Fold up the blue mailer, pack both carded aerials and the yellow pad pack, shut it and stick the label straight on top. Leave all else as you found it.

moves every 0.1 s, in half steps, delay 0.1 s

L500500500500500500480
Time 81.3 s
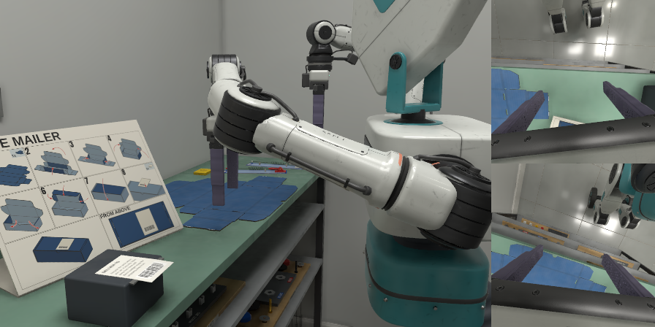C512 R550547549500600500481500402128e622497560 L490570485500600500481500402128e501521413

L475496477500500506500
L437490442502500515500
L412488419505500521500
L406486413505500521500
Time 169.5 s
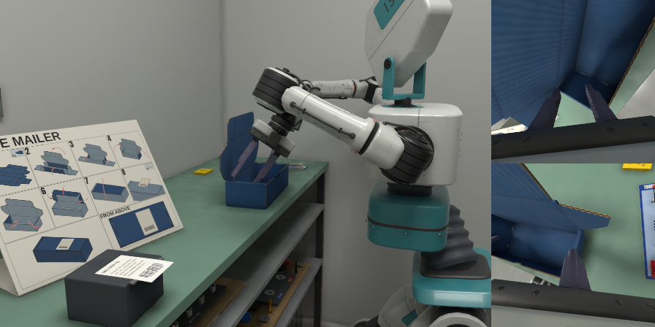C512 R523580624460590481520529594000e619522664 L498582562443581486582558500054e517514501

L497508497492514500500
L495508490
hold
R501518501
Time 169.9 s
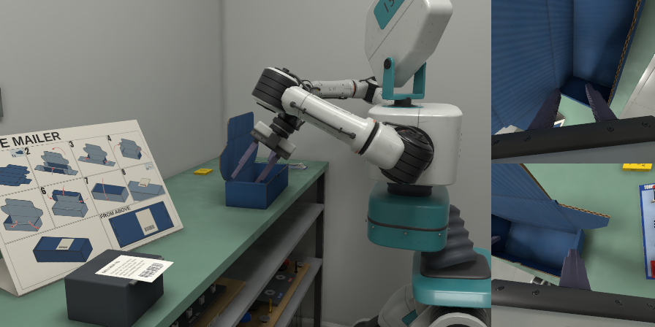C512 R523579624460590481520529594000e619522664 L498583562441580487581558489054e517514500

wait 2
R503522503 L495506493
R503526506 L493508490
L491508489
L489508485
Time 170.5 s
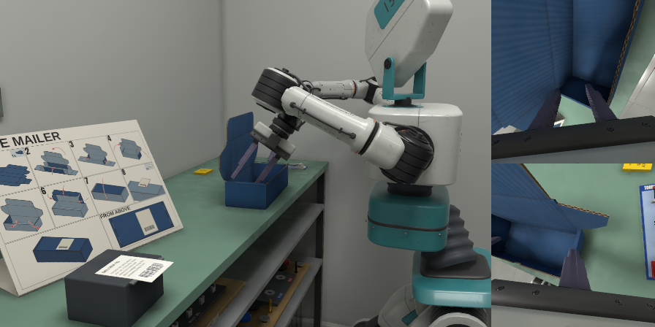C512 R523580624459589481520529594000e620523665 L498583562441580488581558489054e517514499

hold
hold
hold
L497500497496504499500
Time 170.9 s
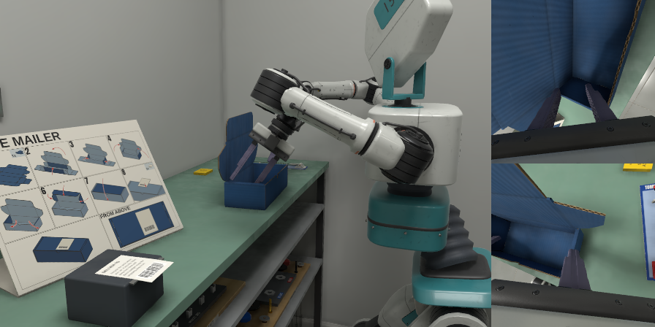C512 R523580624459589480519530594000e620523665 L497584561442580488581557490054e516514498

L497498503496510496490
L500502508495524490500
L503512514495536485500
L503526514495540479500
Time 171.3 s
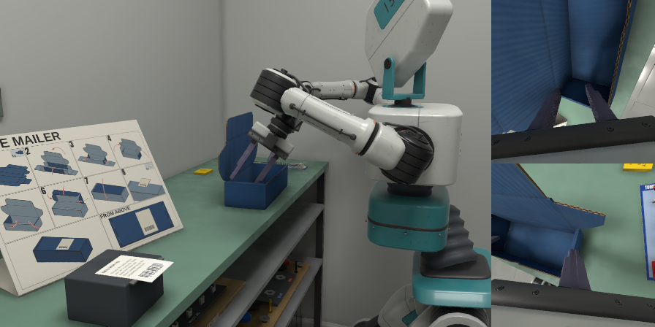C512 R523580624460589480519529594000e620523665 L498583562444582492582554480054e516514496

L502536513492536476500
L499542510491520481500
L499542507492506485500
L497528497
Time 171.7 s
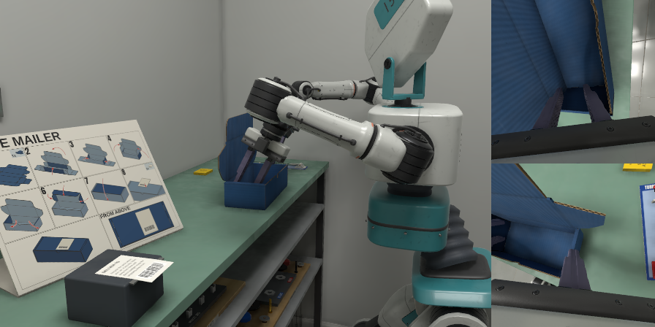C512 R523580624460589480520529594000e620523665 L498590564456590499581540458044e513520492

L494510489
L492504482
L491504481
L492502485
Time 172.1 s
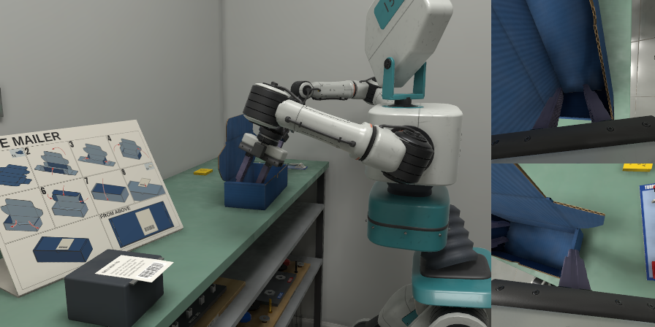C512 R523580624459589480520529594000e620523665 L498593563459591499583536457044e512522491

hold
L494502492
hold
L494500495497500500510
L496496502497500503500
